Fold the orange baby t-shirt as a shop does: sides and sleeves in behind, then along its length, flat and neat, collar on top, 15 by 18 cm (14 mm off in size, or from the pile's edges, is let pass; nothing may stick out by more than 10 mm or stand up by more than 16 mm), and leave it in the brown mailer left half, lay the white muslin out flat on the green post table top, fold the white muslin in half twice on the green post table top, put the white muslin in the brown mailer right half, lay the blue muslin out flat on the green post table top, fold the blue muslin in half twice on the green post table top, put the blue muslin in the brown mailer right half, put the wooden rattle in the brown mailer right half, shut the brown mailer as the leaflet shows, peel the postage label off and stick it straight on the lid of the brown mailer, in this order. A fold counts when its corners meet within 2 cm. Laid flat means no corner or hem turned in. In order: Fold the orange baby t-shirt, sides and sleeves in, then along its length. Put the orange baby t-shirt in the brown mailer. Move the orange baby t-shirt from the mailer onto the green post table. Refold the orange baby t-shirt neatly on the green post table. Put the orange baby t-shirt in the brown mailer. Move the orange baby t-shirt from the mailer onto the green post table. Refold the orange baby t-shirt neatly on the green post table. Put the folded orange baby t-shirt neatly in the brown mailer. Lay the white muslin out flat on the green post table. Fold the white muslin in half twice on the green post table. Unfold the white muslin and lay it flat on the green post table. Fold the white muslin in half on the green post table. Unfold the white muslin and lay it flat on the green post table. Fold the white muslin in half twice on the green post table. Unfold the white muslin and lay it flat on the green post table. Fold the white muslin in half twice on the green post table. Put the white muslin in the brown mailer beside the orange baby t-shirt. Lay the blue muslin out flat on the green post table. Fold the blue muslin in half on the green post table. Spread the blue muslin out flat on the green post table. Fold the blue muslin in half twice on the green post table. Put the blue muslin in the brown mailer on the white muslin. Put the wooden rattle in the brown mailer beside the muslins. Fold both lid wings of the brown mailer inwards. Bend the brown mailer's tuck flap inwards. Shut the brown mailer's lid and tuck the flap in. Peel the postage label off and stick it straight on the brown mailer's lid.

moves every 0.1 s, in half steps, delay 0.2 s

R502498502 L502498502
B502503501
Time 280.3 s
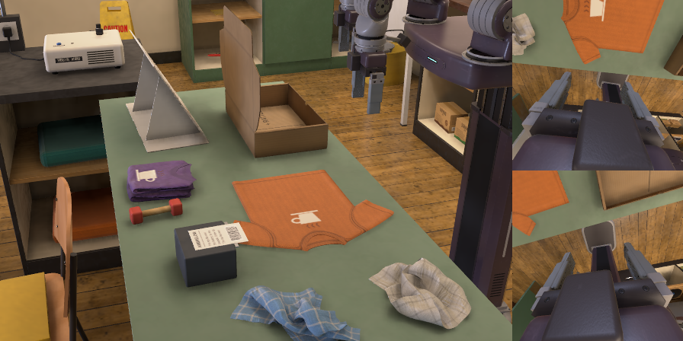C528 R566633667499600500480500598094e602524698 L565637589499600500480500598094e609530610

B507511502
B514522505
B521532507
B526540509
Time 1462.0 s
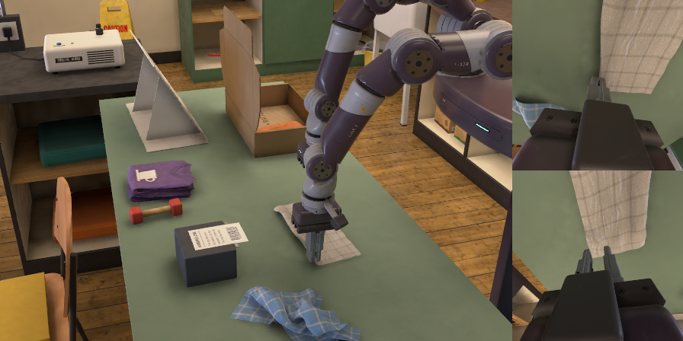C528 R539693585499600500403499474028e569574598 L532703530496600499597504525002e576591533

R500486478
R499488484
R501492494
R502496500500500500503
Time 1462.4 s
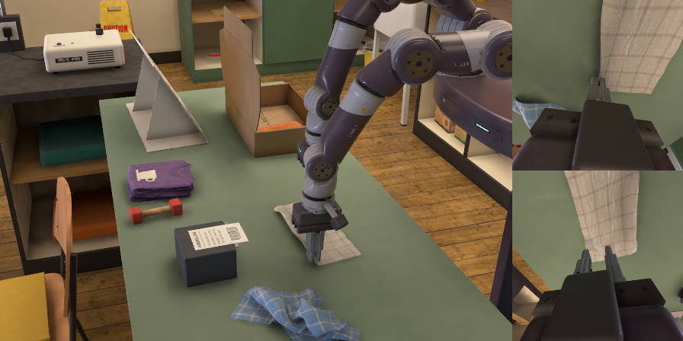C528 R538690579499600500403499474028e570572595 L532703530496600499597504525002e576591533

hold
hold
hold
hold
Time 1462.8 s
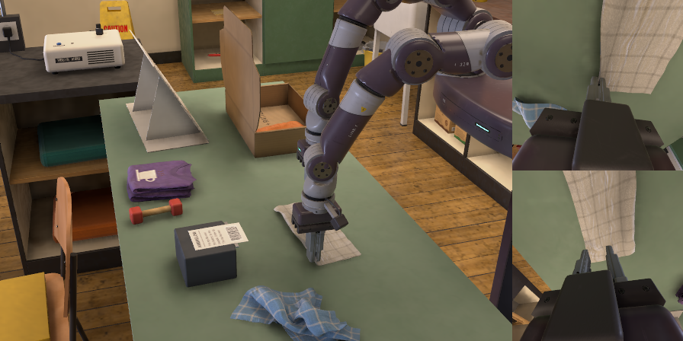C528 R538689578499600500403499474031e571572595 L532703530496600499597504525002e576591533

L498500500500500500510
L496502499500500500522
L494502499
L491500498500500500512
L489498498
R502498500500500500503 L489496498
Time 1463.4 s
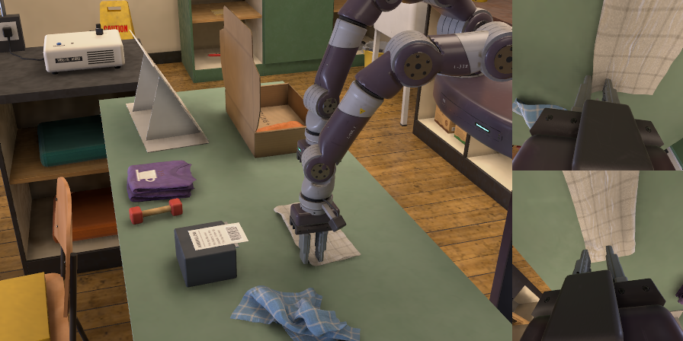C528 R538689578499600500403499474031e571572595 L530704530496600499597504525036e576593533

R501496496 L493484497
R500494492500500500508 L497472496498500502504
R498492490 L498460498
R498490488500500500505 L498452498500500502500
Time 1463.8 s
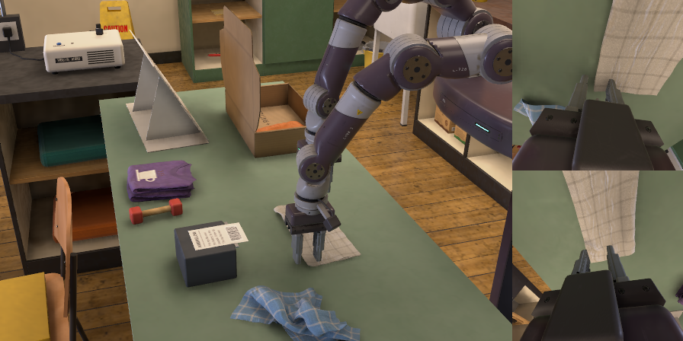C528 R538689578499600500403499474042e571572595 L528702529496600499597504525040e576591533

R499490486500510500500 L501456496502500502500
R499492486500522500504 L505462493504500501500
R499494486500530500500 L510468488506500501500
R500494488500532500505 L515472485508500499503
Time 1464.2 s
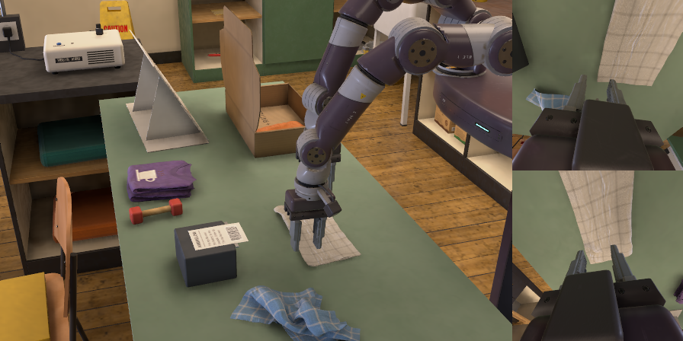C528 R537687575499600500402499479051e571572593 L528693529494600500597506525040e578583531

R500494490500532500500 L519474482508500499500
R502496489500532500504 L521476480508500500500
R502496489500532502500 L524478477508500500500
R502496489500532502504 L524480475508500499500
